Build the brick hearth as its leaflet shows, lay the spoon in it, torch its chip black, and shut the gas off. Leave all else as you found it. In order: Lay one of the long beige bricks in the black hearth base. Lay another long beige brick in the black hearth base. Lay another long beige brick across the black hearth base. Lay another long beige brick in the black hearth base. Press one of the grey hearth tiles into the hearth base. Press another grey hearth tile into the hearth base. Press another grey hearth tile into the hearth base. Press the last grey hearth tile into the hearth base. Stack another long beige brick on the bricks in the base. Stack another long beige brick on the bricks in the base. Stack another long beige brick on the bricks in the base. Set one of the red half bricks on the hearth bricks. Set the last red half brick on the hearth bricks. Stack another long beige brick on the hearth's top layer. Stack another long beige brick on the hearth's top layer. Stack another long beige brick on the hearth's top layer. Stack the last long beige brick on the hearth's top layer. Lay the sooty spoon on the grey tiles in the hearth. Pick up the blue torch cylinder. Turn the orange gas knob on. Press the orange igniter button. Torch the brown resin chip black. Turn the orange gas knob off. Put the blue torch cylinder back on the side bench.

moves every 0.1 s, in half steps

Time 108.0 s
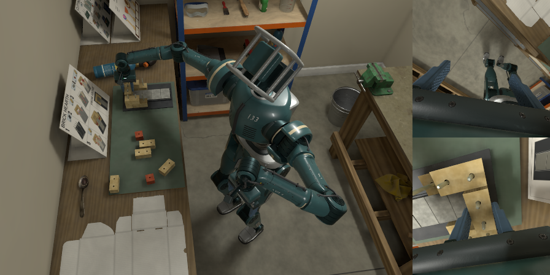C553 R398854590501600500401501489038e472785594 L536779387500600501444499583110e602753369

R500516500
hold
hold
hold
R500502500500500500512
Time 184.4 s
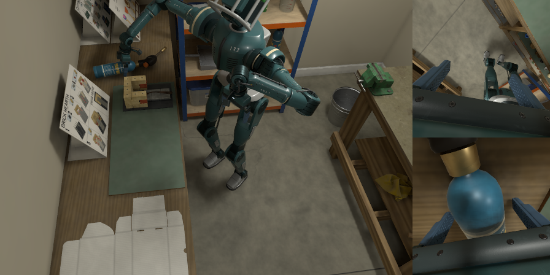C553 R380867648478597492530500405110e446775691 L536779489500600501432499573110e603753482

hold
R500498500500500500460
R500498500500500500460
R500500500500500500460
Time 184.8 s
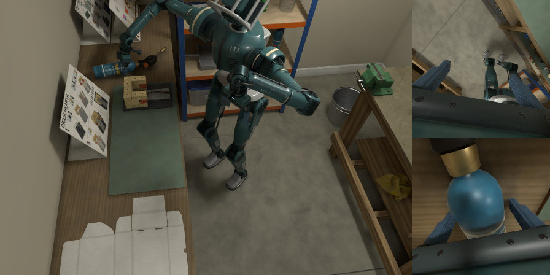C553 R380867648478597492531500405094e446775691 L536779489500600501432499573110e603753482

R500500500500500500460
R500500500500500500465
hold
hold
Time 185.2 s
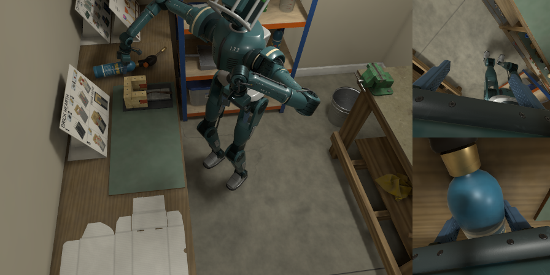C553 R380867649478597492531500405073e446775691 L536779489500600501432499573110e603753482

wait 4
R500500498
R498500496
hold
hold
R502488496 L488496499500506502500
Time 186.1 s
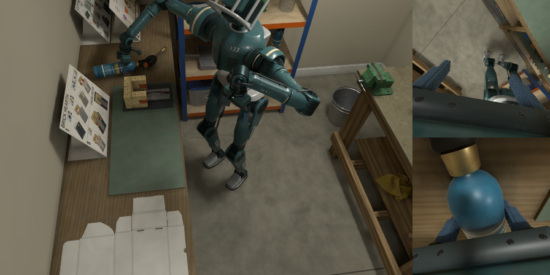C553 R380867649477597493531500405073e446775691 L536779489500600501432499573110e603753482

R504472496 L476490498502514504494
R506444499 L462482496501522508500
R508418499 L454476496501528510493
R511394493 L448472497501530512500
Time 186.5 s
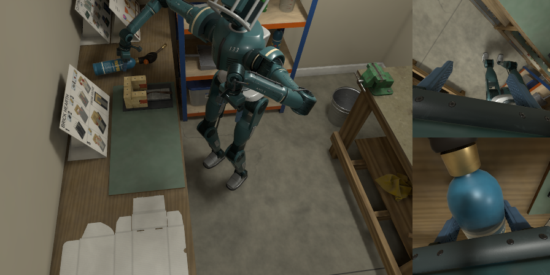C553 R381858648478597493531500405073e448771694 L528775488495600502443496582101e598751481

R509386485 L444472499501532512496
R509384473496500504500 L444474501499532512500
R510388461491500505500 L444476501499532512496
R511394447485500509500 L443476503501532514500
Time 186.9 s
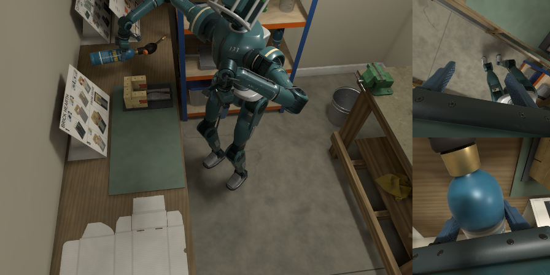C553 R383836643476597490530497405073e453766697 L516769488487599504464492593093e589748480

R514402433477500512500 L445474505501532514496
R515412421471502513500 L445476507499530514500
R516420413466502515500e509504507 L445476509499530514496e461484504
R516428411464500517500 L445476511499532514500
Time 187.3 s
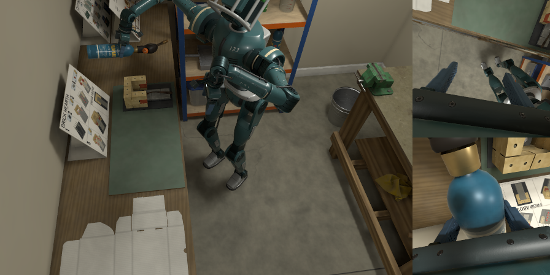C553 R386818627467590472530481406072e455765699 L504764489479597508488490599085e580746480

R518430411462500517500 L445476511499532514496
R518430411464500517500 L445478513499530514500
R518428411464500517500 L444480515499530514496
R518428411464500517500 L446480517499530514500
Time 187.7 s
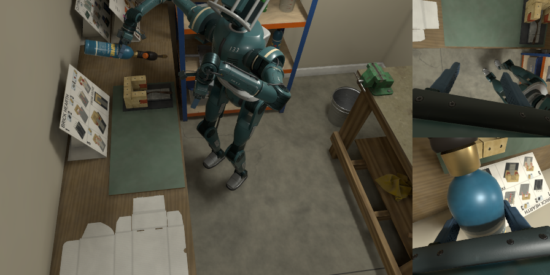C553 R389806610457577453532464412073e455766699 L493759492473595512509490599077e571744481

R520428414462500515500 L446480517499530514496
R520428414462500517500 L446480519499530516500
R520428415464500517500 L446482519500530516496
R520428414464500517500 L446482521500530516500e465498511
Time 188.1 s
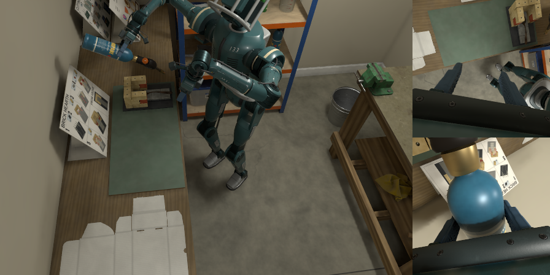C553 R393791590448553434536444426073e451768696 L480755496465592519534494594069e562744483

R520426414464500517500 L448484523499530516496e463494513
R520428415464500517500 L447482525498530518500
R522426418464500517500 L449484525498530518496
R522428418464500517500 L447486525500530518500
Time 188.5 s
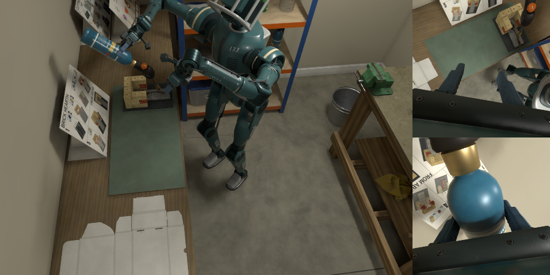C553 R396776572442528424543431442073e442774687 L468751501460588526555500584061e553743485

R522426418464500517500 L449490527500528518495
R520428419464502517500 L449490529500528518500
R519428421464502517500 L449492531500528520496
R519426421464500517500e460542408 L449494531502528520500
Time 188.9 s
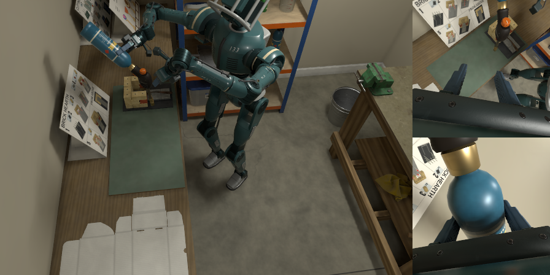C553 R400764556439503421550424458073e432782671 L458749506456583534569507572052e544745489

R521428422464500517500e467540401 L451494532502528520496
R521432430466502515500 L453498532502526518500
R518442439473502514500 L457500530502524516500
R512458459481500510500 L468500525503518514500
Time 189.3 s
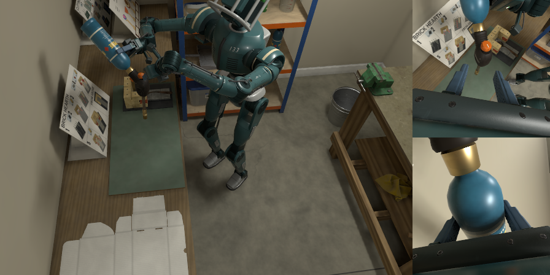C553 R404749539439475425559422478073e427791650 L446749513453575546581517556048e535747494

R508472475487500507500 L478500518501512510500
R505484490 L491498511499506506500
hold
hold
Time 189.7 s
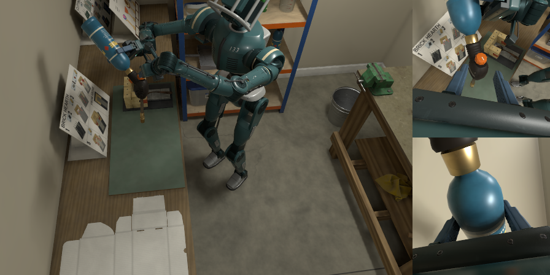C553 R405746536440469426561423483072e426792645 L443749515452573549584521551048e533748495

R502496500
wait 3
R502494502 L504498500
hold
hold
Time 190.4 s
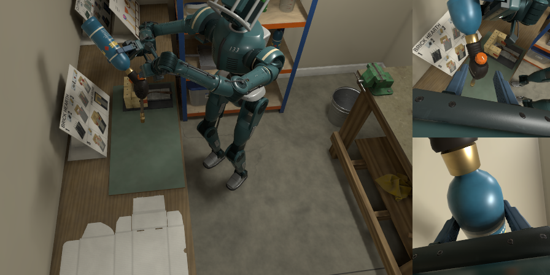C553 R405746536440469426561423482072e426792645 L443749515452573549583521551048e533748495

R502494500 L502498500
hold
L498502504
L493508511500502500500e495498506
R502494500 L484520521e489504507
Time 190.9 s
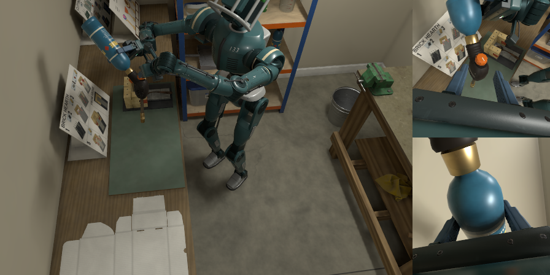C553 R405746536440469426561423482072e426792645 L442749516452573549584521551048e532748495

L475532530502502500500e481512508
L471540533
L475538530
L482528522
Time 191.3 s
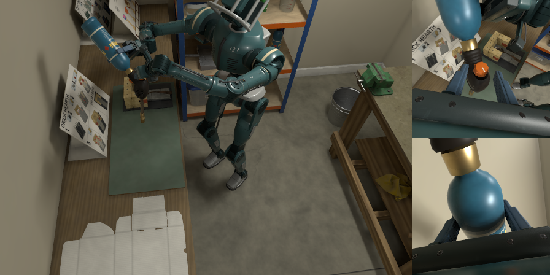C553 R405746536440469426561423482072e426793645 L436757522453572550584520550048e529751497

L489520515
L495510510
L500504504
hold
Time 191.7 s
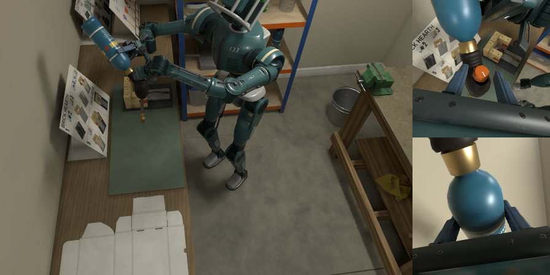C553 R405746536440469426561423482072e426793645 L435760524453572550584520550048e528753498

L502498500500500500492
hold
L502498502500500500492
L502500502498500500492
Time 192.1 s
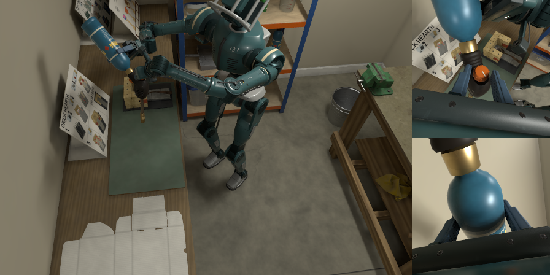C553 R405746536440469426561423482072e426793645 L435760524453572550584520550033e528753498

L502500502498500500492
L502498500500502500492
L502498500500502500492
L502498500500500500500
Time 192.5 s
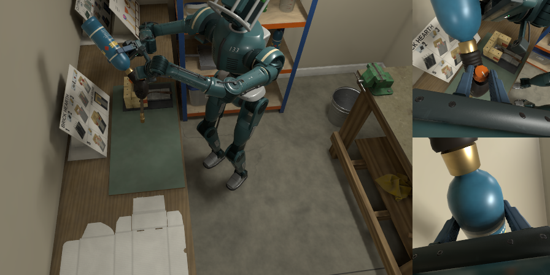C553 R405746536439469427561422482072e426793645 L434760524453573550584520550028e527753498

L502498502500498502492
L502498500501486506500
L502498500501474510500
L502498498501470512500
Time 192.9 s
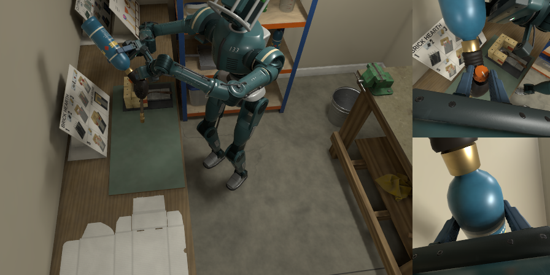C553 R405746536440469426561423483072e426793645 L434760524444570544576524560028e531754494

L502498500501470512500e539496471
L500498500501468512500
L502496500501468512500
L502496500501468512500
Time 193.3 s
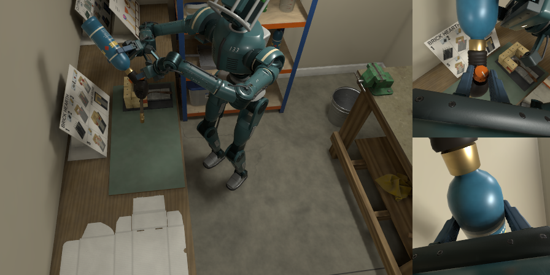C553 R405746536440469426561423483073e427793645 L434760524430565529558528576028e539753489

L502496500501468512500
L502498500501470512500
L502498502501470512500
L502498502501470512500
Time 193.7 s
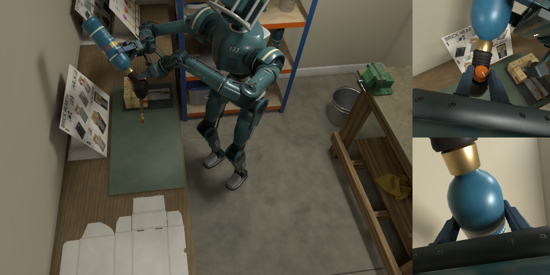C553 R405746536440469426561423483072e427793645 L434760523420558512536531588028e543750487

L502498502499470512500e507472507
L502496502499468510500
L502498502501468510500
L502498502501470512500
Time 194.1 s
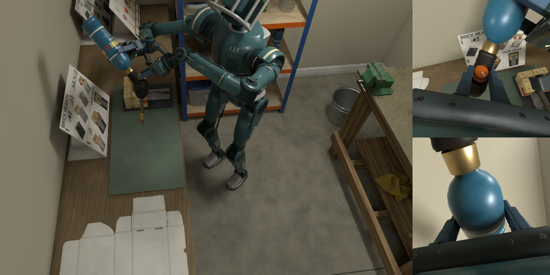C553 R405746536440469426561423483072e427793645 L434760523415552493512532594028e544745489

L502498502499472512500
L502498502499482508500
R500496500500502500500
hold
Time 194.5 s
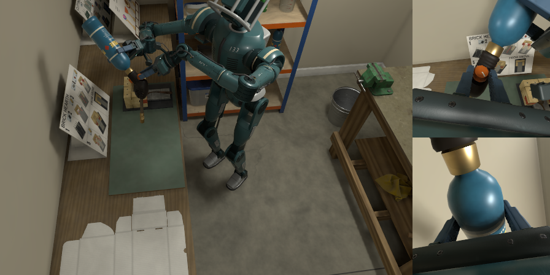C553 R405746536440469426561423483072e427793645 L434760523414548484500532595028e542743491

hold
L502498502498500500540
L502498502498500500540
L502498502498500500540
L502500498500500500534
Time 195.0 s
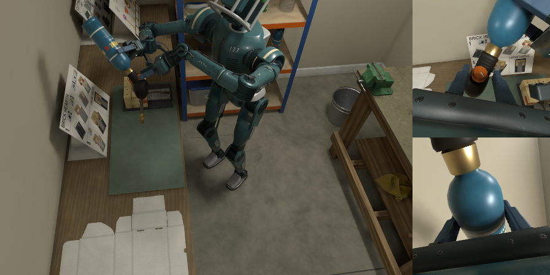C553 R405746536440469426561423483072e426793645 L434760524414548483500533594043e542743491

hold
hold
hold
hold
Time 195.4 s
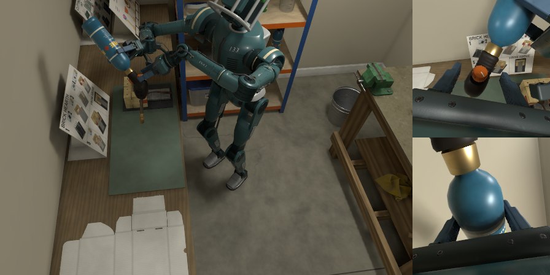C553 R405746536440469426561423483072e426793645 L434760523414548484500533594073e542743491

L502502500498502502504
L502506498495504508500
L502512498489506513506e511510489
L502516496484506519500
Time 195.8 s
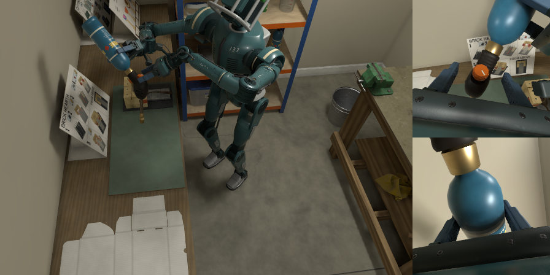C553 R405746536440469426561423483072e426793645 L434761523411543484501537593083e543745489

L502516498482506522504
L502514496482504520500
L500508498482500518503
L500506498480498518500
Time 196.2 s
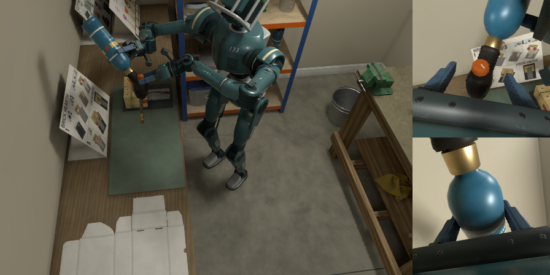C553 R405746536440469426561423483072e426793645 L434764522406528481497549587090e544750487

L500506500480498518503
L500504500482496518500e490520499
L498502500482494516500
L498500502482494516500
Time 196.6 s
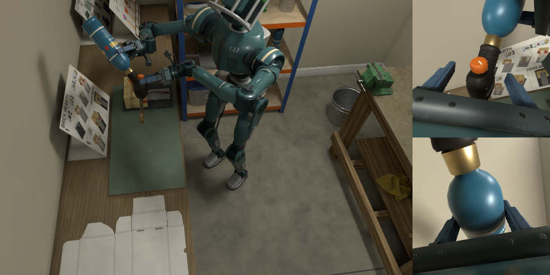C553 R405746536440469426561423483072e427793645 L434765521404514476489558580093e542755486

L498500502482494516503
L498500500482494516500
L498498500480492516500
L498496502482490516500e479512510
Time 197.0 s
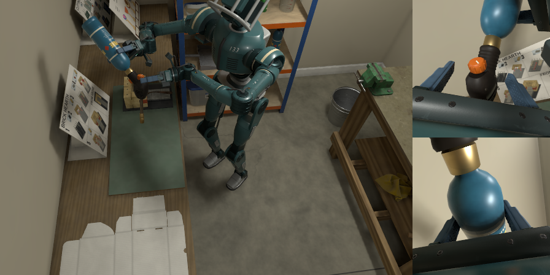C553 R405746536440469426561423483072e427793645 L433765521405498470476568570096e539759487

L498498502483490514500
L498496502483490514500
L498496502483490514503
L498496502482490516500
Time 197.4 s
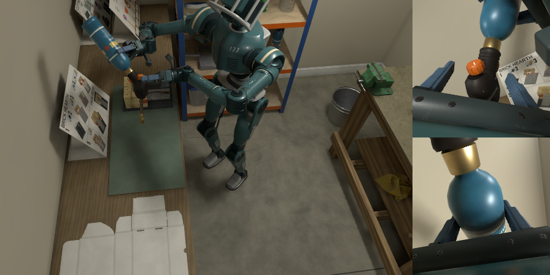C553 R405746536440469426561423483072e427793645 L432765521408484464464573559098e534761490

L498496502480490516500e476510516
L498494504480488516500
L496492504480486518500
L496494504478484520500
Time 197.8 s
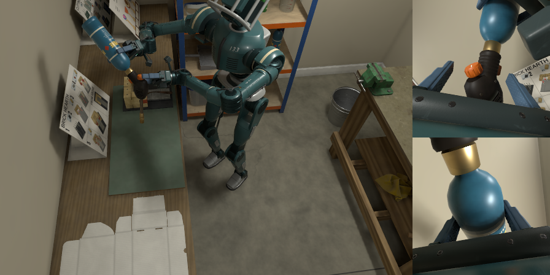C553 R405746536440469426561423483072e427792645 L431764522414467460451575544099e529764493

L496492504476482520500e467508529
L495490506476482522500e467508531
L497490506478484518500e473508526
L499494506485488513500e480506520
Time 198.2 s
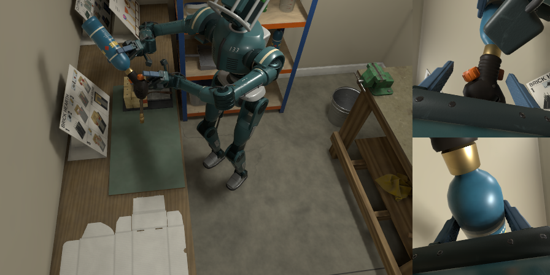C553 R405746536440469426561423483072e426792645 L429762523426449457436573524099e523766499

L502496504491492507500
hold
L502498500500500502500
hold
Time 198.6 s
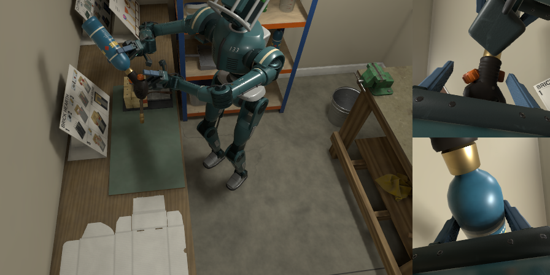C553 R405746536440469426561423483072e427793645 L429762523429444457433572519099e521767501

L502500500500500500460
L502500500500500500460
L502498500500500500460
L502498500500500500467
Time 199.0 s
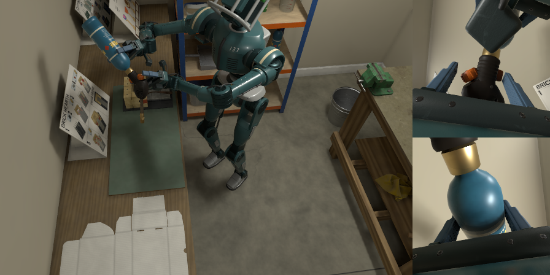C553 R405745536440469426561422483072e426793645 L429762523429445457433572519080e521767501

hold
hold
hold
hold
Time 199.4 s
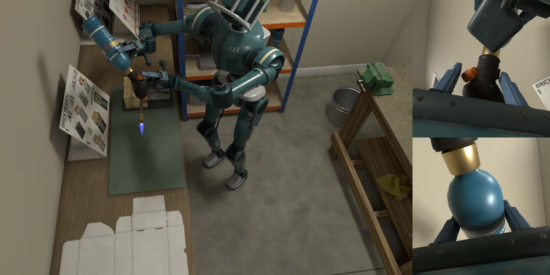C553 R405745536440468426561423483072e427793645 L429763523428446457434573519070e521767501

hold
hold
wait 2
L502492500
hold
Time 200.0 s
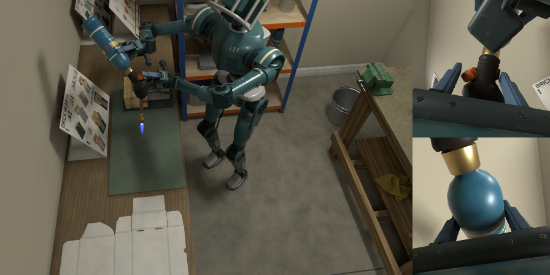C553 R405745536440468427561422484072e427793645 L429762523428446457434573519071e521767501

hold
hold
L502494500500500504528
hold
hold
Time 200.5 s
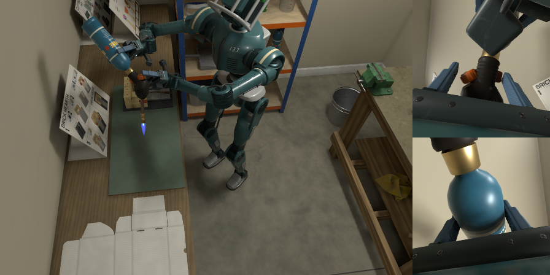C553 R405746535440469426560422484072e427793645 L429762523428445457434572519086e521766501

L502500500
hold
hold
L508506505
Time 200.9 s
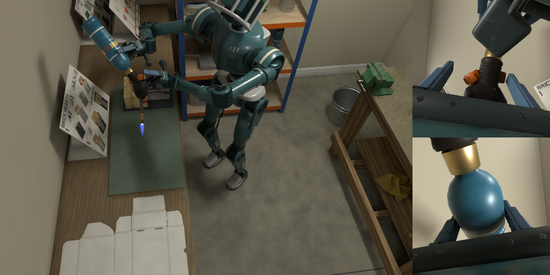C553 R405746536440469426561423482072e427793645 L429762523429445457433572519099e521767501

L519514512
L534524519
L552536529
L557544535e498516502
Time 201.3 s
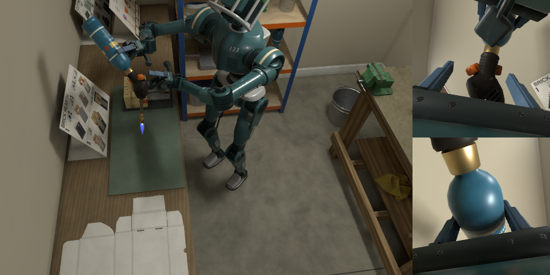C553 R405746536440469426561423483072e427793645 L436767527428445457433572519099e522769500

L553546539500500498500e496522504
R499494506 L538548548503502490500e495544506
R495492514502500500500 L521556556506504480500e493552509
R489492529506500499500 L508562565508506475500e484544523
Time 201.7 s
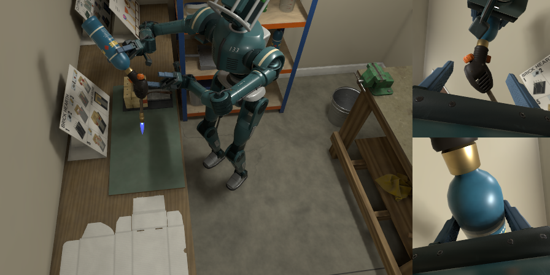C553 R405746537440470426561423482072e427792646 L443778536424451457439576522099e521777501

R481490548510498499500 L499566572509508471500e477534532
R471488570512498499500 L497568578509510469500e474530538
R462484585516498500500 L497570578509510467500
R459486591518500498500 L497570576509510467500
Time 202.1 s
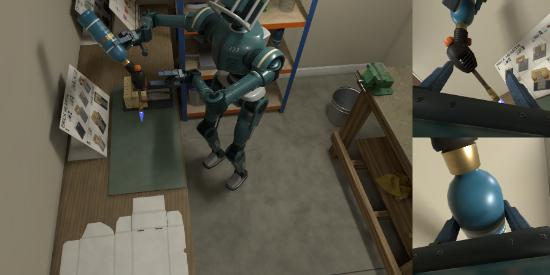C553 R398745550441479422560424475072e429783664 L443793552413473460459586531099e516784508

R459490593518500498500 L497570576509510467500
R461500593518498498500 L497570576509510467500e479532548
R459508595518498498500 L499570576511508465500e481530548
R459524591516500498500 L499568576509508467500e486532545
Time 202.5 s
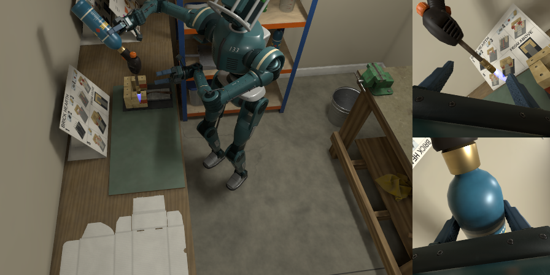C553 R390746570443493418559427465072e440774684 L441808568407498464484591539099e512792518

R462538585516500498500 L499568574509510467500e488532547
R467558571514500497500 L500558562509508473500e490524541
R472570560510500499500 L502540546506506480500
R480578544508500499500 L502522526503504488500
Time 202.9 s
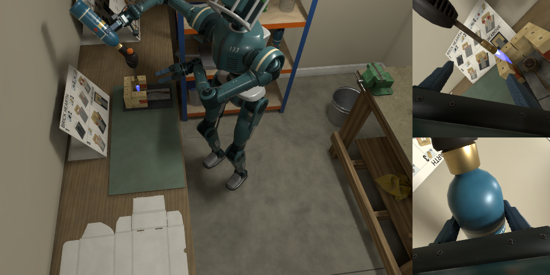C553 R382758586444503418558430458072e451769696 L441820581406519470504589544099e510797527

R489572529506500499500 L501510508
R497556514
R502536504
R502518500
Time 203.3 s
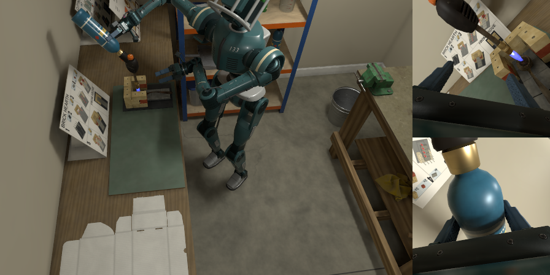C553 R380771590443505418558432456072e454769698 L441822582407521471506589545099e510798527

hold
hold
hold
hold
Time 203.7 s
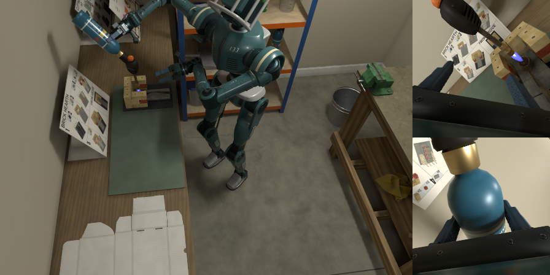C553 R380772590444506418558431456072e454770698 L441822582407521471506589545099e510798527

hold
L502502500
hold
hold
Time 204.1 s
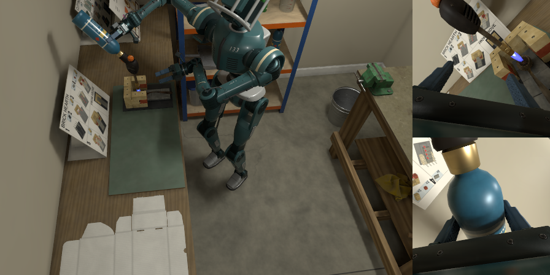C553 R380772590444506418558431456072e454770698 L441822582407521471506589545099e510798527

hold
R504500500
R506508503
R508518505
